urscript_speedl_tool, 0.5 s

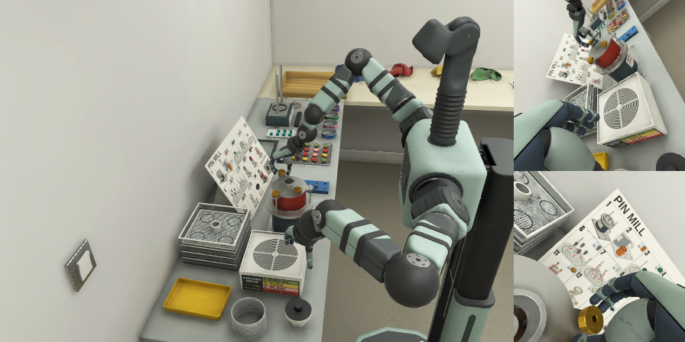R 45 905 1363, 1 100 0, -92 1 40, 36, tips 12 15 105, 20 63 105, 5 64 105, -9 34 55. L 78 824 849, 0 100 0, 31 0 -95, 81, tips 13 11 103, 18 -89 104, 3 -90 105, -11 -90 102. Base. Camera 1118, -3 55 84, 100 5 0

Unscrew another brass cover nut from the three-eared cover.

speedl(in_tool([-0.002, -0.003, -0.004, 0.00, 0.00, 1.14]), a=5) # right
rq_move(141) # right
set_thumb([0.000, 0.000, 0.000]) # right
set_index([0.000, 0.000, 0.000]) # right
set_middle([0.000, 0.000, 0.000]) # right
set_ring([0.000, 0.000, 0.000]) # right
speedl(in_tool([-0.002, 0.002, 0.001, 0.00, 0.00, 0.00]), a=5) # left
rq_move(0) # left
set_thumb([0.000, 0.000, 0.000]) # left
set_index([0.000, 0.000, 0.000]) # left
set_middle([0.000, 0.000, 0.000]) # left
set_ring([0.000, 0.000, 0.000]) # left
set_base([0.000, 0.000, 0.000])
